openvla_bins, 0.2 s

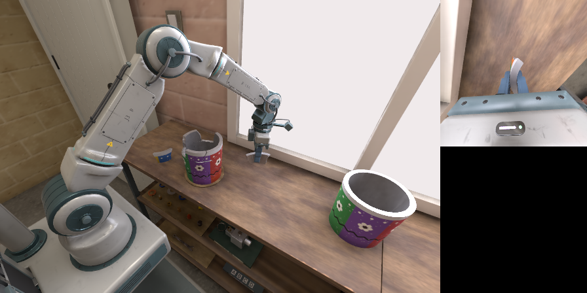R 141 42 756, -5 85 53, -7 52 -85, 13. Camera 579, -2 -80 -60

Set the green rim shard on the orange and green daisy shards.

124 95 103 128 123 124 0
